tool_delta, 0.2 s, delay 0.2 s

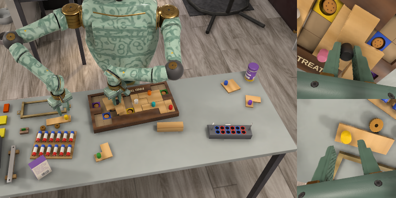R -433 1253 987, 0 100 0, -72 0 -69, 37. L -159 1238 1038, 1 100 1, -80 1 -60, 20. Base. Camera 2195, 0 76 65, 100 -1 0

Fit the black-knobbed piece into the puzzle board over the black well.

R500500500 L472517505500500516480 B500500500
